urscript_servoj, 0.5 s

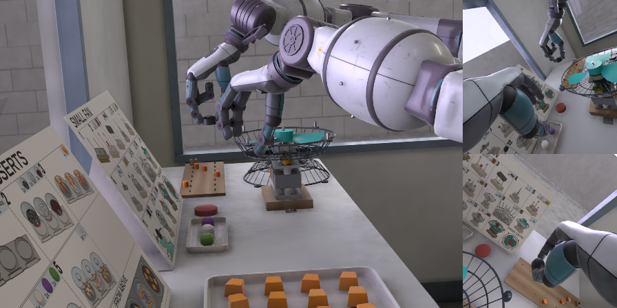R joints 138 49 -93 103 72 -68 48, 831 -176 188, 0 0 -100, 98 18 0, 11, tips 21 37 153, 23 83 155, 9 55 78. L joints 113 59 -67 119 73 -47 18, 741 113 183, 25 -24 -94, -67 66 -35, 54, tips 22 -21 153, 34 -95 155, 9 -95 155. Torso joints 278. Base. Camera 707 1263 386, 5 -98 -20, -100 -4 -5
servoj([2.4101, 0.8597, -1.6233, 1.7978, 1.2547, -1.1858, 0.8391]) # right
rq_move(230) # right
set_thumb([0.021, 0.037, 0.153]) # right
set_index([0.023, 0.083, 0.155]) # right
set_middle([0.009, 0.055, 0.078]) # right
servoj([1.9640, 1.0368, -1.1746, 2.0826, 1.2775, -0.8277, 0.3224]) # left
rq_move(140) # left
set_thumb([0.022, -0.021, 0.153]) # left
set_index([0.034, -0.095, 0.155]) # left
set_middle([0.009, -0.095, 0.155]) # left
set_torso([0.278])
set_base([0.000, 0.000, 0.0000])

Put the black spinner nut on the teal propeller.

servoj([2.4490, 0.9044, -1.5856, 2.0189, 1.3619, -1.1749, 0.7478]) # right
rq_move(255) # right
set_thumb([0.022, 0.050, 0.150]) # right
set_index([0.024, 0.070, 0.152]) # right
set_middle([0.009, 0.055, 0.079]) # right
servoj([1.9655, 1.0376, -1.1738, 2.0839, 1.2779, -0.8288, 0.3230]) # left
set_base([0.000, 0.000, 0.0001])
